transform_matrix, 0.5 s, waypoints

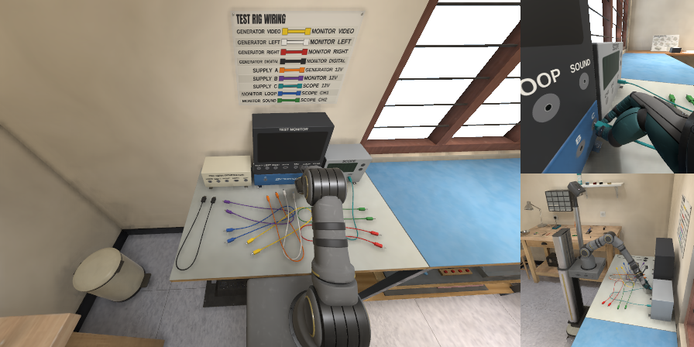R 625 -164 50, 71 -4 -70, -5 -100 0, 0, tips 13 32 103, 13 49 106, 6 38 53. Base. Head -3 45. Camera 18 153 718, 71 -4 -71, -5 -100 0
matrix: 0.700 -0.046 0.712 0.625 -0.029 -0.999 -0.035 -0.164 0.713 0.004 -0.701 0.050; gripper: 0.000; thumb: 0.013 0.032 0.103; index: 0.013 0.049 0.106; middle: 0.006 0.038 0.053
base: 0.000 0.000 0.000
head: -0.053 0.784

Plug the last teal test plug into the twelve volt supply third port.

matrix: 0.700 -0.045 0.713 0.623 -0.028 -0.999 -0.036 -0.166 0.714 0.005 -0.700 0.050; thumb: 0.013 0.031 0.103; index: 0.013 0.051 0.106
base: 0.000 0.000 0.001
head: -0.055 0.784
